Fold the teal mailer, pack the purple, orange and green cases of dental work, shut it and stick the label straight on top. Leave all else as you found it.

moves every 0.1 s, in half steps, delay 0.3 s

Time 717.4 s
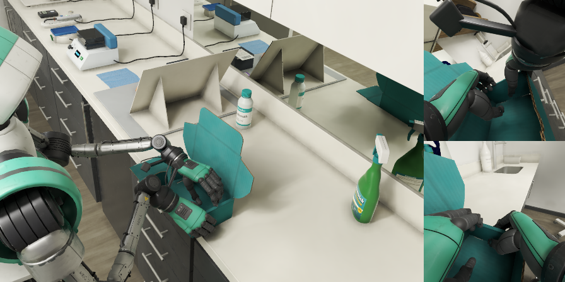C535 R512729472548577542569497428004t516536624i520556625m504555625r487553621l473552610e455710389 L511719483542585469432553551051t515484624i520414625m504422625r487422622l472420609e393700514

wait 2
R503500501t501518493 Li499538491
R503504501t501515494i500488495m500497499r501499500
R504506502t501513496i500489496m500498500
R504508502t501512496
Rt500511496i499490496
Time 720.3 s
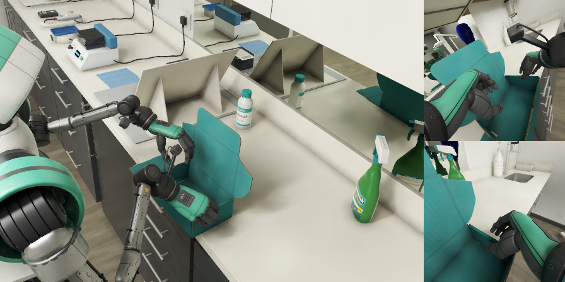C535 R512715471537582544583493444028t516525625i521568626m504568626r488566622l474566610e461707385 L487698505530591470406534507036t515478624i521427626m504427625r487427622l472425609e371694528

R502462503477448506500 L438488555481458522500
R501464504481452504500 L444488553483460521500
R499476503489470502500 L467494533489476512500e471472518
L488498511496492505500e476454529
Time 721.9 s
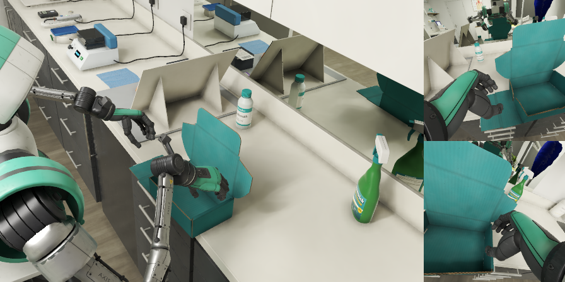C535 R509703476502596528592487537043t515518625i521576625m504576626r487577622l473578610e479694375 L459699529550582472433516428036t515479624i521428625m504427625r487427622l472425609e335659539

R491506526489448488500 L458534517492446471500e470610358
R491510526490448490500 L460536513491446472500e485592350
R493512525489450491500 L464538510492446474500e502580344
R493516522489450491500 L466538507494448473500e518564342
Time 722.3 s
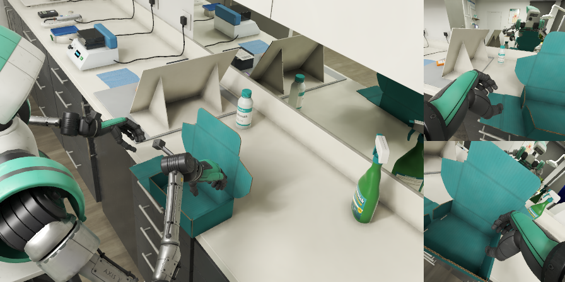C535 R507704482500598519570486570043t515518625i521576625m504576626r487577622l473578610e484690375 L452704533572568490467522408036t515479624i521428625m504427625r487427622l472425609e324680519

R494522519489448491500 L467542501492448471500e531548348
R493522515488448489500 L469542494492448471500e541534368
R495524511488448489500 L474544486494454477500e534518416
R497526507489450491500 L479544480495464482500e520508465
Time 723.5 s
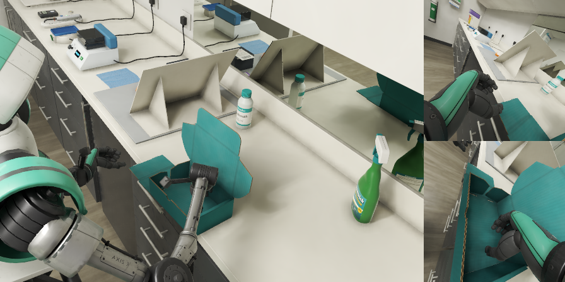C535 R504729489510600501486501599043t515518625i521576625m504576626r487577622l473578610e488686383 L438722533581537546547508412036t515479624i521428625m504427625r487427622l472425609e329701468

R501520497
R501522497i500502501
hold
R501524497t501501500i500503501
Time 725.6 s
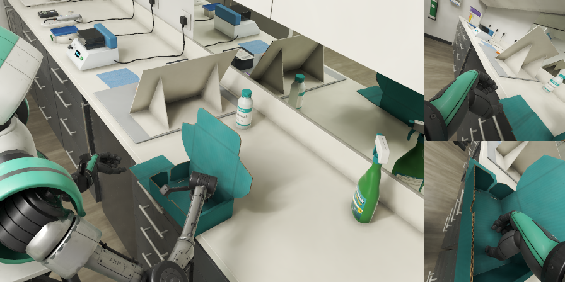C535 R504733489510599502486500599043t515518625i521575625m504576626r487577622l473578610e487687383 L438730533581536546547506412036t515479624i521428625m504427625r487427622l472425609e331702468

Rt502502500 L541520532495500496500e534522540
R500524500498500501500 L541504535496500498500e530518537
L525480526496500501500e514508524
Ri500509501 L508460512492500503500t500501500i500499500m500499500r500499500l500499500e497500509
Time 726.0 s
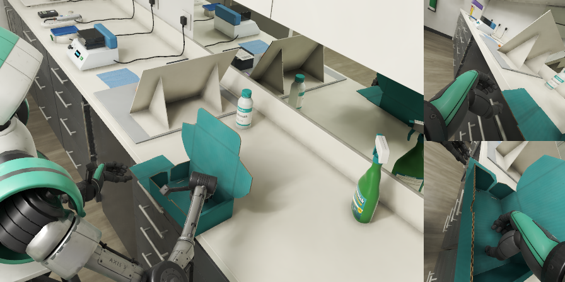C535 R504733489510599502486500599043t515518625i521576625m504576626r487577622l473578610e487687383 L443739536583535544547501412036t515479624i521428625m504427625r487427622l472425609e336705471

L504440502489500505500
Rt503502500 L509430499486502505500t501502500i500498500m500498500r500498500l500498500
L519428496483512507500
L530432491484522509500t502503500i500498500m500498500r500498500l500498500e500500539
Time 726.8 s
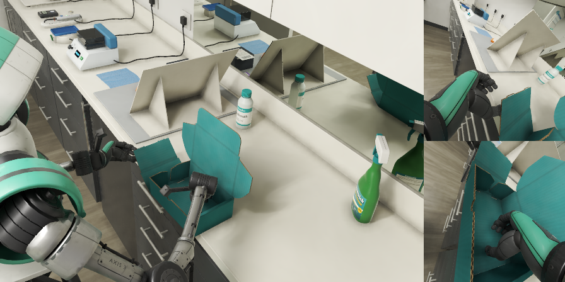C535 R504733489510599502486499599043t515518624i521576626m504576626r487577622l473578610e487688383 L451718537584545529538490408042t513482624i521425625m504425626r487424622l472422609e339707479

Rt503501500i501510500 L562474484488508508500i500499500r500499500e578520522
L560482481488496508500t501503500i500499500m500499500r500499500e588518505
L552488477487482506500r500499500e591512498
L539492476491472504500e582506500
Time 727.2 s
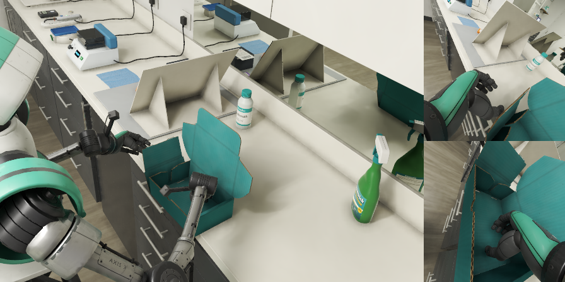C535 R504733489510599503486499599043t515518624i521575626m504576626r487577622l473578610e487688383 L463708532585552512525482405045t516484625i521424625m504423626r487423622l472421609e349711488

L523496484495480503500t500501500e550502499
L509500496e519502499
Ri500507501
Rt502500501 L501502504500500500500t499500500
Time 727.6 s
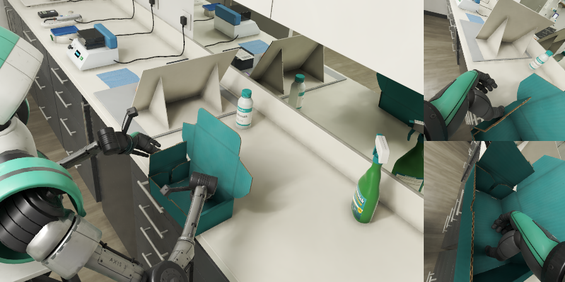C535 R504733489510599502486499599044t515518624i521577625m504576626r487577622l473578610e487687383 L472706527580556520538476411047t516485624i521423625m504423626r487422622l472420609e367713489

hold
Ri500507501
L506504498498498501500t499498500i500501500m500501500r500501500l500501500
L521514474487486499500t500495500i500502500m500502500e531500496
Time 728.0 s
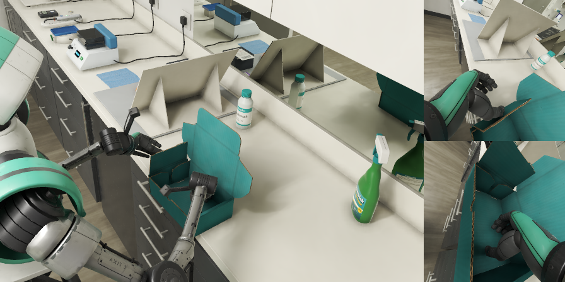C535 R504733489510599502486499599044t515518624i521577625m504576626r487577622l473578610e487688383 L472706526580557520540476411047t516485624i521423625m504422626r487422622l472420609e370714489

Ri500506501 L534524450476474497500t500491499i500505499m500503499e555500482
L532536454472476495500t499500500i500501500m500501500
Ri501506501 L521544471474484494500i500499500
L511546488475492495500t497509501m500499500e500500490
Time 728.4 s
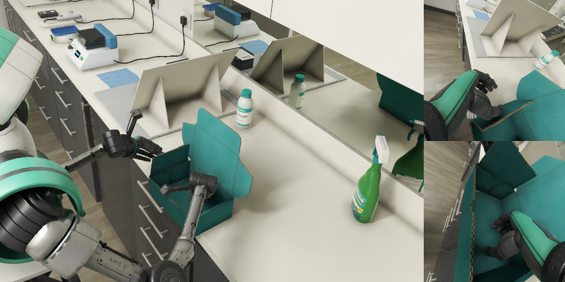C535 R504733489510599502486500599044t515517625i521577626m504576626r487577622l473578610e487687383 L475707523579557522545470416042t516481624i521424625m504424626r487423622l472421609e373714488

Rt502500500 L506542498479500497500t496508501e491500518
L505534504488504503500e492500520
Ri501505500 L504526502498506511500t496500500i500502500m500503500r500503500l500502500
L508516497508502519500t498494499m500501500l500504500
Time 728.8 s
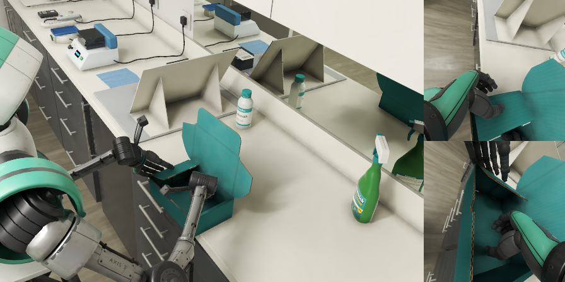C535 R504733489510599502486499599044t515518625i521577626m504576626r487577622l473578610e487687383 L478715517579558520552453429041t518481624i521424625m504424625r487423622l472421609e378714482

Rt502501500 L512512492516498523500t498490499i500503500m500501500r500506500l500506500
Ri500505500 L512512489520498525500t498491499r500504500
L512516492521500527500t498493499i500502500m500501500r500504500l500503500
L508522497518502526500
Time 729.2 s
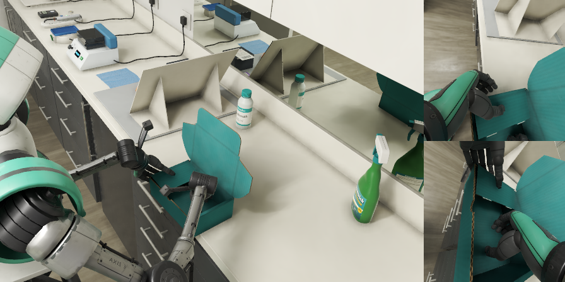C535 R504733489510599502486499599044t515517624i521577625m504576626r487577622l473578610e487687383 L479720516574564519554458427041t518482624i521426625m504426625r487426622l472424609e379713485

Ri500504501 L507522500515502526500r500501500
Ri500503501 L507518503517502522500r500501500
L505516504520502518500r500501500e515494514
L503516508524506520500
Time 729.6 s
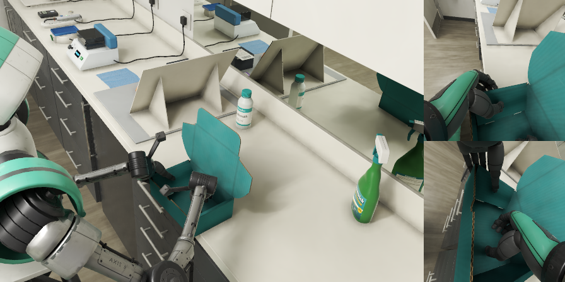C535 R504733489510599502486499599044t515518624i521578625m504576626r487577622l473578610e487687383 L480723514562574528560479423034t519476624i521428625m504426625r487429622l472427609e385712486

L503516512530510523500t497496500i500503500m500503500r500501500l501503500
Ri501503500 L504514509530506523500t498495500r500501500
Rt502501500 L503512505526502521500t498494499i500504499r500502500
L502506503516500513500t499491498i500504499m500503499l500503500
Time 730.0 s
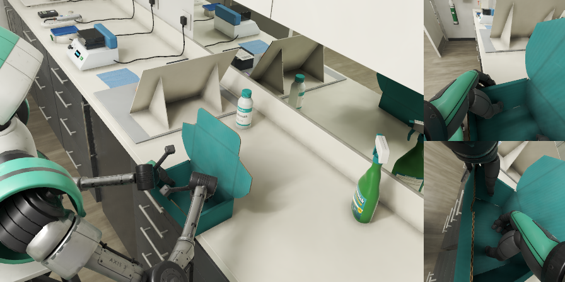C535 R504733489510599502486499599044t515517624i521577625m504576626r487577622l473578610e486687383 L480726515552576539559501419033t518475624i521428625m504426625r487430622l472428609e389711489

Ri501502501 Lt498490498i500504499m500503499r500502500
Ri500501501 Lt498490498i500503500r500502499
Li500502500m500502500
Lt498490498i500503500m500502500r500502500l500501500
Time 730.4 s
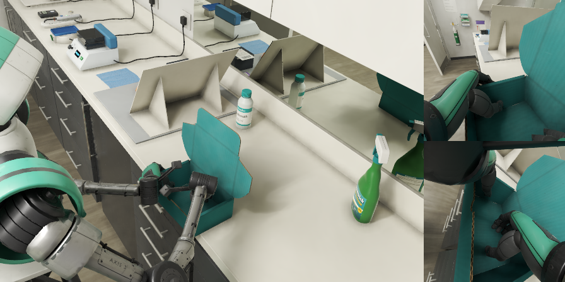C535 R504733489510599502486499599044t515518624i521578625m504576626r487577622l473578610e487687383 L480727515544575550556521420026t518473624i521433624m504430625r487432622l473431609e392710490

L501504509499500498500t498488497i500503499
Rt501501501 L498500511490500492500t498487497i500504499
Ri500501501 L495496513478500486500t498485496i500506499m500503500r500502500l500502500
L496496515472498480500t499484496i500507499
Ri500501500 L496494512471498479500t500481494m500504499r500502499l500502500e477506501
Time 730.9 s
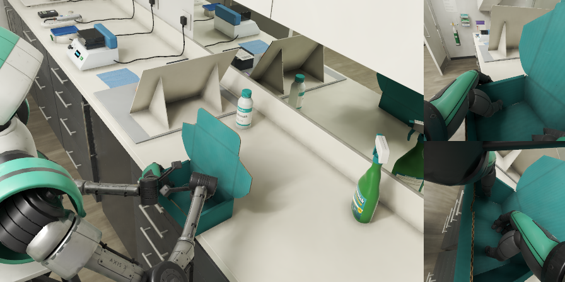C535 R504733489510599503486499599044t515517624i521577626m504576626r487577622l473578610e486688383 L480727515544575549556520419022t518471624i521435625m504433624r487435621l472433609e391710490

L497494509481500486500t502478493i499506498m500504499r500502499l500503500
Ri501501500 Lt503478493i499508498m500504499
Lt503477492
L498498508500498500500t504476491i500509497l500501500
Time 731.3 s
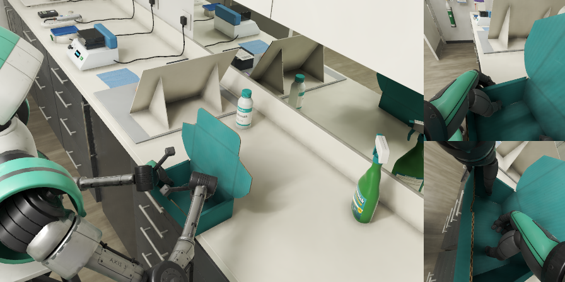C535 R504733489510599502486499599044t515517625i521576626m504576626r487577622l473578610e487687383 L480727516554577535557497418019t516471624i521438624m504436624r487437621l472435609e387711490

Rt501501500 Lt504474491i500510497m500504499l500501500
Lt504473490m500505499
Li500511497l500501500
Ri500500499 Lt505471488i500511496r500502500
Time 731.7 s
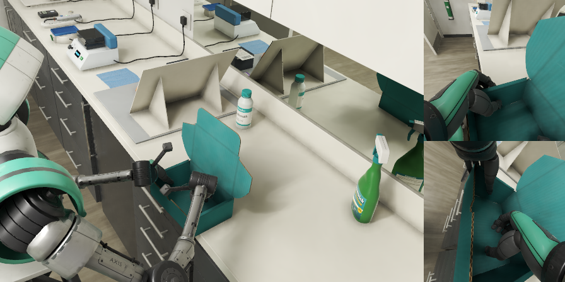C535 R504733489510599502486499599044t515517625i521577626m504576626r487577622l473578610e487687384 L480727516556577532557493418017t516470624i520438625m504437624r487437621l472438609e386711490

Lt505470488i499512496
L498496508491500494500t505469487m501505498
Rt501501500 L498494511473500482500t506468486i499513495r500502500
Ri500499501 L498492511470498477500m500506497r501503499l500502499
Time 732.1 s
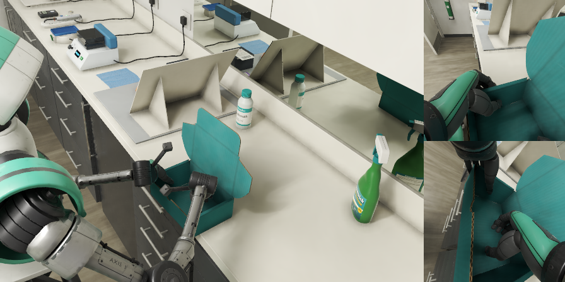C535 R504733489510599502486499599044t515517625i521577625m504576626r487577622l473578610e487687384 L480727516556577532557493418016t516470624i521439625m504438625r487437621l472438609e386711490

Ri500499501 L498492508483498485500t507465484i500515495m500508497l500503499
Ri500499501
Rt501503500 Lt508468485i500514495m501509497r500505499
Ri500500501 Lt506474487i499514494m500510496r500505498l501504499
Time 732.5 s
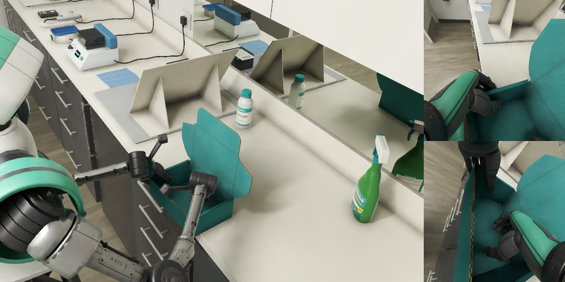C535 R504733489510599501486500599045t515517624i521577625m504576626r487577622l473578610e487687384 L479726516563575521555476420014t515468624i520440624m504438624r487437621l472438609e383712488

Rt501504500 Lr500506498
L501496502t507473487m500510496
L502502499515500511500t507478490i500511496m501508497r500504499l501503500
L502514496551502535500t507483493i501508497m501506498e532490519
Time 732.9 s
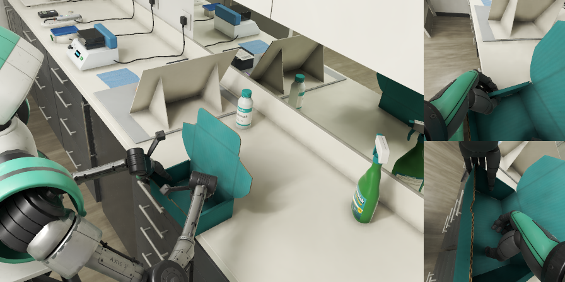C535 R504733489510599502486499599045t515516624i521576625m504576626r487577622l473578610e487687384 L479726517564574520555473421005t516461622i520442624m504439624r487438621l472439609e383712488

Rt501505500i501501500 L502518496559502540500t506486495i501507498m501505499e536488521
L501512502525500519500t503489496i500506498m500503499r500500501
Rt502504500 L500508507497500502500t501492497m500502499
Ri500498500 L500508507t500493498m500501499
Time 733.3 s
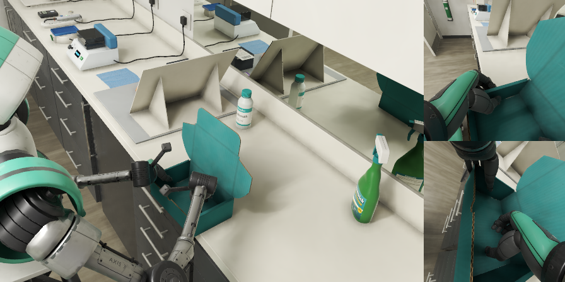C535 R504733489510599503486499599044t515517624i521576626m504576626r487577622l473578610e486687383 L479727516553576537555502417004t520461622i521441624m504442624r487441620l473442609e386711490

Rt501503500 L499512506t500494499r500501500
L501520504t500494498i500505498
L501522504498500501500
Rt502503500i501498500 Lt499493498i500503499m500500501
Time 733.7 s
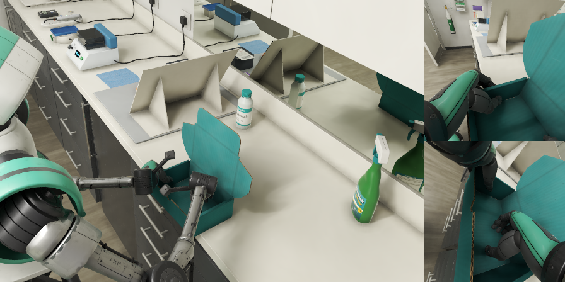C535 R504733489510599502486499599044t515518624i521577625m504576626r487577622l473578610e486687383 L479727516551576540555507417005t520462623i521442624m504442624r487441621l473442609e387711491

L499514503t498494498
hold
Lt497493498i500504499
Ri500498500
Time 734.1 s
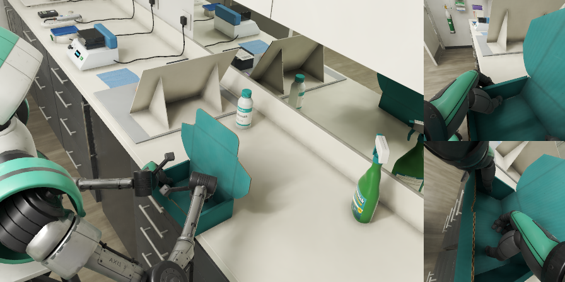C535 R504733489510599502486499599044t515518624i521577625m504576626r487577622l473578610e486687384 L479728517552576540555507417005t521462623i521442624m504442624r487442621l473442609e387711491

Ri500497500 Lt497494498
R499504498t501500500i500501500m500503499r500503500l500503500 L501504504t497487496i499507498m500502499r500501500
R499462498t501499500 L502490503502500506500t498479491i499512496m500504498r501502499l500501500
R500418500t500497500i501501500m500503500 L501484502503500508500t499478490i499512495r501503499
R502392499t499497500i500502500 L499490498t499485494i500512496r500501500
R505392489501502502500 Lt499487495i500511496
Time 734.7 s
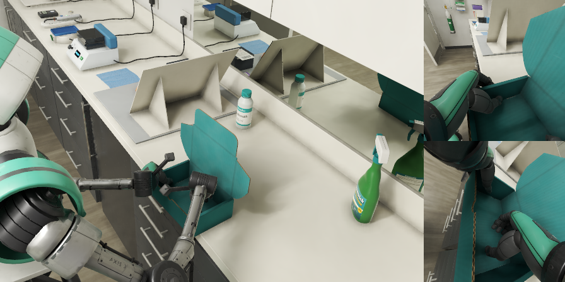C535 R504733489510599502486500599044t516518624i521577625m504577625r487577622l473579610e487687384 L479729517552576540555507417005t521462623i521442624m504442624r487442621l473442609e387711491

R510398476502508506500
R522410461503516512500 L503500501t498486495r500501500
R531424442507524517500t500499500 L513500501
R538438428508526519500 L524500500
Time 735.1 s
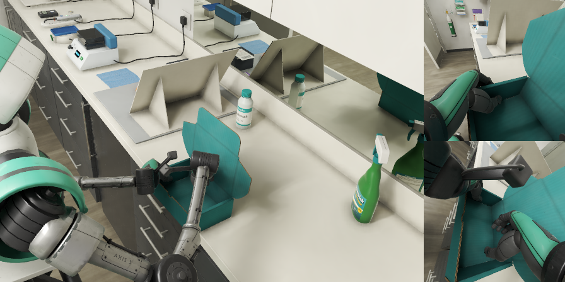C535 R505713488510600502486500599049t515515624i521579625m504580625r487579622l473581610e491682383 L479726517549577541555510417004t520461623i521441625m504442624r488443621l473443609e388711491

R542450416506526520500 L537500501
R543464410506528520500 L548500503
R542478406506528520500e482476410 L557500505t498484494i500512496m500505499r500502499
R543488403508526519500 L561502504t498482492i500514495m500506498e555476506
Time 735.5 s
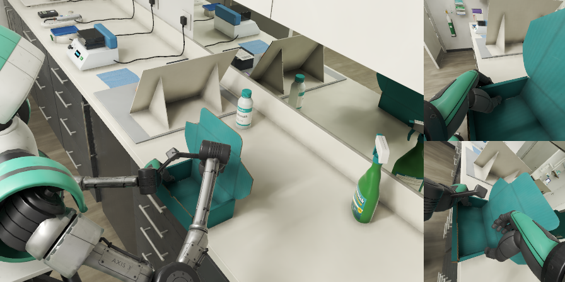C535 R510696477499600506503494600050t515515624i521579625m504580625r487579622l473581610e493677373 L482727517549577541555510417004t519461623i521442625m504442624r488443621l473443609e391710491

R544492402508526519500 L561500504500502500500t499479491i499515494r500503499e560468520
R543496403506526520500 L557498505t499478490i499515494m501506497l500501500e555464523
R541496401505528518500 L547498504e545466520
R540496402505528518500 L532500505e532474515
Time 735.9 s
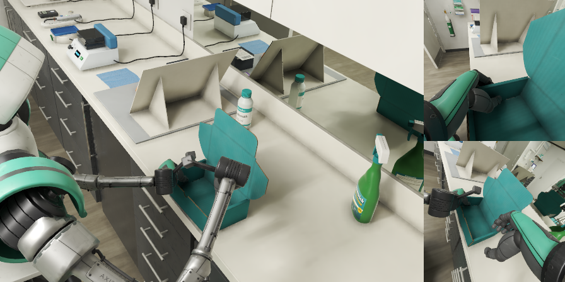C535 R519690457487598513524490596050t515514624i521579625m504580625r487579622l473581610e489672354 L494727518549577541555510417004t519461623i521442625m504443625r487443621l473443609e402706490

R540496402506526520500 L518500502e520482511
R537496412507522517500 L510498500e512490507
R527496430505518514500e474436462 Lt497485494i499512495m500504498e505496504
R519498450502514511500e481478479 Lt497486494r501501500
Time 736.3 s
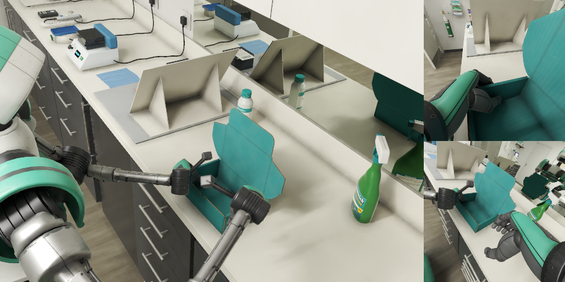C535 R528689435477595522546490588050t515514624i521579625m504580625r487579622l473581610e481662336 L505727519549577541554510417003t520461623i522442625m504443625r487444621l473444609e412699494

R511500473502508506500e486508490
R505502489e496506498 Li499511496
R501500497e500498500
hold
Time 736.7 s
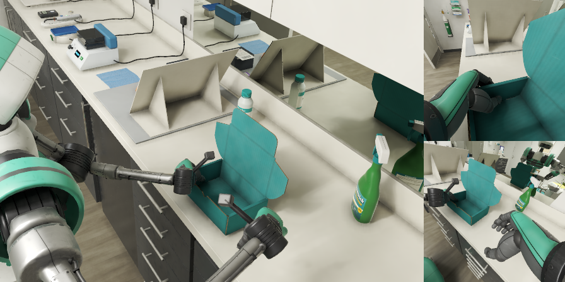C535 R534688420471591530559492580050t515514624i521579625m504580625r487579622l473581610e475651328 L506727519549577541554510416004t519461623i522442625m504443625r487444621l473444609e413698495

L500500500
hold
R497498499
R496498498
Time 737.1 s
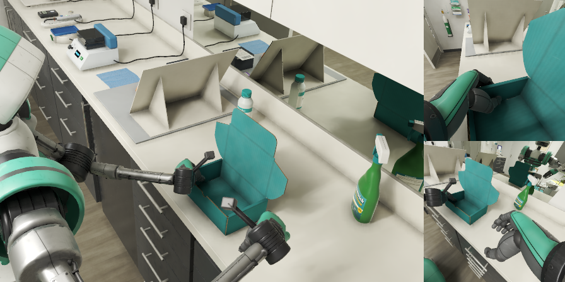C535 R535688419470590531560492580050t515514624i521579625m504580625r487579622l473581610e474652327 L506727519549577541554510416004t519462623i522442625m504443624r488444621l473444609e413698495

R496500498 Lt496485495r500502499
hold
hold
hold
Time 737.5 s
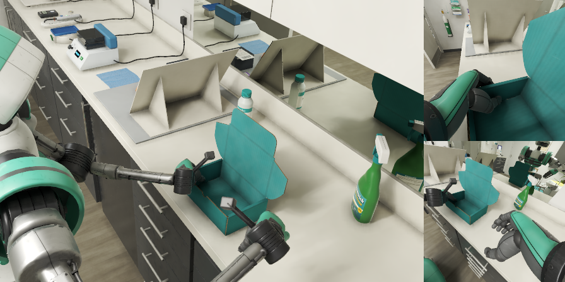C535 R535688418471590531560492580050t515514624i521579625m504580625r487579622l473581610e474652327 L506727519549577541554510416004t519461623i522442625m504443624r488444621l473444609e413697495

Lt497490496i499508497m500502499r500501500
Lt499497499i500502499m500501500r500501500
Lt500501500i500499500m500499500r500499500l500499500
Lt500501500i500499500m500499500r500499500l500498500
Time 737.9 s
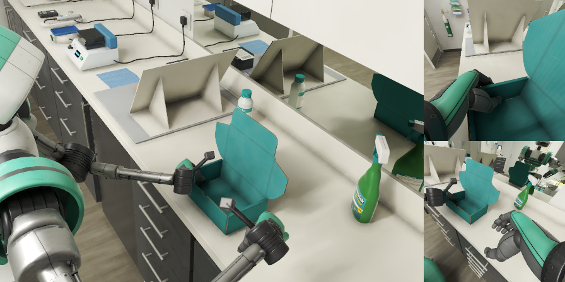C535 R534688418471590531560492580050t515514624i521579625m504580625r487579622l473581610e473653327 L506727519549577541554510416004t519461624i522442625m504443624r488444621l473444609e413697495

Lt500502500i500498500m500498500r500498500l500497500
Lt500502500i500498500m500497500r500497500l500497500
Lt499507500i500494500m500494500r500492500l500493500
Lt497510500i500492500m500492500r500491500l499489500
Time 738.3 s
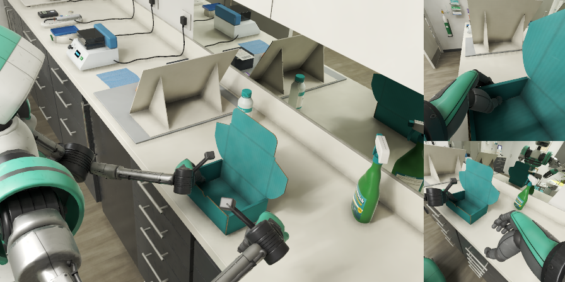C535 R534688418470590531560492580050t515514624i521579625m504580625r487579622l473581610e473653327 L506727519549577541554510416007t519463624i521440625m504442625r488443621l473443609e413698495

Li500494500r500492500l500491500
Lt497505500r500495500l500493500
Ll500497500
Lm500499500
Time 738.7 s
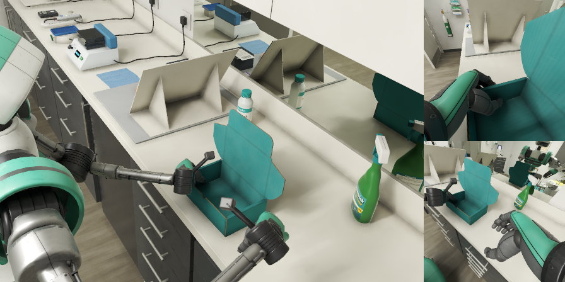C535 R534688418470590531560492580050t515514624i521579625m504580625r487579622l473581610e473653327 L506727519549577541554510416019t518470624i521435625m504436625r488436621l473436609e413697495

hold
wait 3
L497488499
L492446496e502494521
L481404494501502502500e500488532
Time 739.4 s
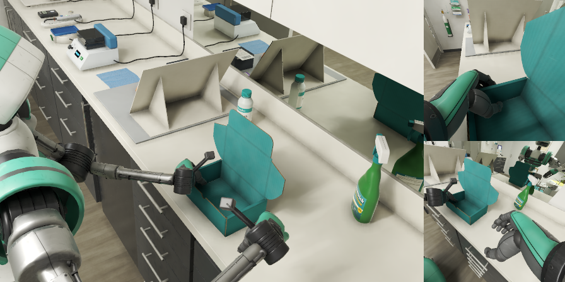C535 R534688418470590531560492580050t515514624i521579625m504580625r487579622l473581610e473653327 L506727519549577541554510416028t515475624i521432625m504432625r488431621l473429609e413697495

L472390502502510506500e491490540
L466394514503522512500e482490551
L458406527505534518500e467490569
L451418538507544522500t500504500i500496500m500496500r500496500l500496500e452486582
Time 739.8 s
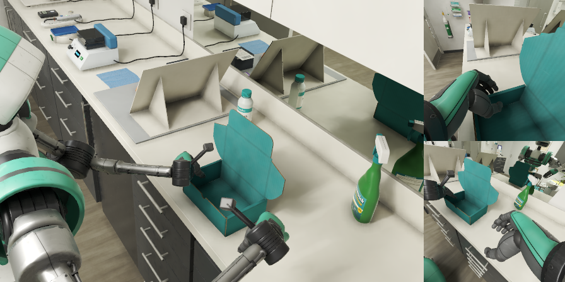C535 R534688418470590531560492580050t515514624i521579625m504580625r487579622l473581610e473653327 L504716518549577541553510416028t515475624i521432625m504432625r488431621l473429609e413696499

L443432551508548526500t500510500i500490500m500490500r500491500l500491500
L439442559508548526500t500515500i500485500m500486500r500488500l500486500
L435450561510548525500t500517500i500483500m500483500r500483500l500484500
L435452561510550525500t500514500i500487500m500487500r500486500l500488499e407466576
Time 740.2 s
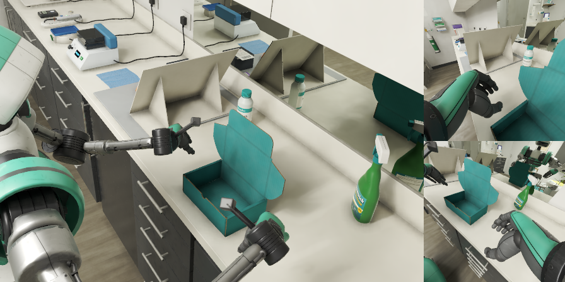C535 R534688418470590531560492580050t515514624i521579625m504580625r487579622l473581610e473653327 L495696523548582532530519407029t515475624i521431625m504431625r488430621l473428609e406694513

L436452563508550526500e405456570
L436452563508548526500e403450559
L436454563509548523500l500499500e400444549
L436452563507548524500e400436542
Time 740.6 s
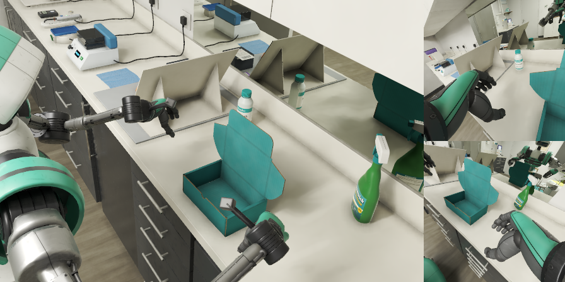C535 R534688418470590531560492580050t515514624i521579625m504580625r487579622l473581610e473653327 L481685536541588521489528405066t515493624i521412625m504413625r488412622l472410609e388689530

L435452561508548526500
L437452560508548526500
L437454560507548524500
L437454560507550524500
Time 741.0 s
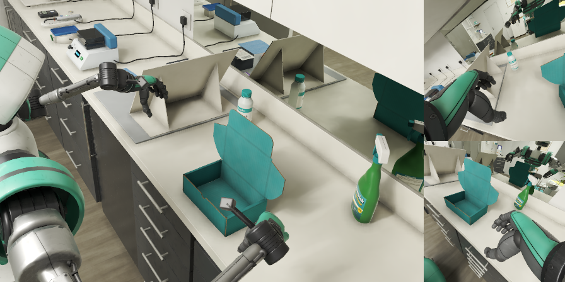C535 R534688418470590531560492580050t515514624i521579625m504580625r487579622l473581610e473653327 L467675550530594514451528418072t515497624i521410625m504410625r488409622l473408608e366677542

L439454559508550526500
L439452559508548526500
L439454559507548524500
L439456556507546522500
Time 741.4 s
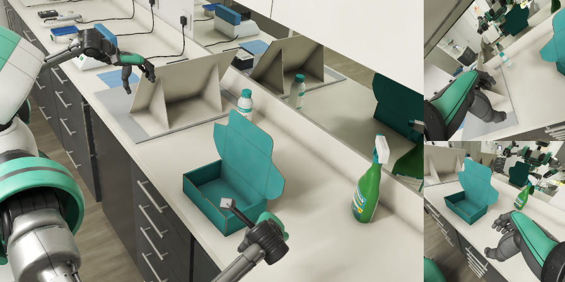C535 R534688418470590531560492580050t515514624i521579625m504580625r487579622l473581610e473653327 L452665563517598512420520443072t515497624i521410625m504410625r488409622l473408608e348661545

L448462548506540520500
L460472537506530515500
L479486519504518509500
hold
